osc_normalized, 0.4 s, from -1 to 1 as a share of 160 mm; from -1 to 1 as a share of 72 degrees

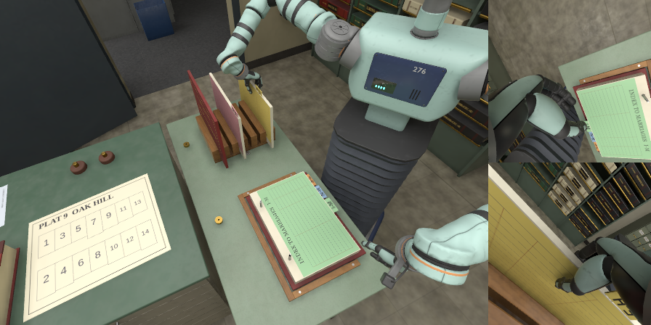R 110 -530 1036, 0 0 -100, -87 50 0, 8, tips 13 27 105, 18 47 106, 4 48 106. L 545 125 1109, -20 -76 -62, 18 -65 74, 30, tips 12 -18 104, 17 -60 105, 3 -60 105. Base. Camera 860 62 1736, -45 -43 -78, -60 80 -9

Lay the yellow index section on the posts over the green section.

[-0.001, 0.003, 0.026, 0.000, 0.000, 0.000, 1.00, 0.026, 0.163, -0.100, -0.015, -0.107, -0.066, 0.002, -0.059, -0.031, 0.000, 0.000, 0.000, 0.000, 0.000, 0.000, 0.27, 0.000, 0.000, 0.000, 0.000, 0.000, 0.000, 0.000, 0.000, 0.000, 0.000, 0.000, 0.000]
